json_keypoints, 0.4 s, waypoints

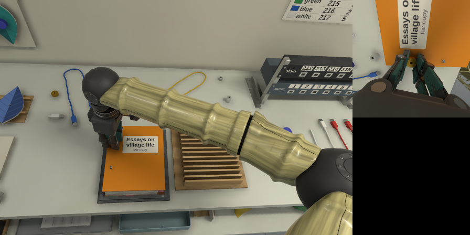R 537 262 879, 0 0 -100, -90 -44 0, 20. Camera 306 -67 1522, 53 29 -80, 60 -79 11
{"arm": {"points": [537.5, 261.1, 998.5, 555.4, 270.3, 878.5, 519.5, 252.9, 878.5]}}

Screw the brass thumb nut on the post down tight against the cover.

{"arm": {"points": [537.6, 261.0, 998.3, 562.9, 272.8, 878.4, 513.4, 248.6, 878.3]}}
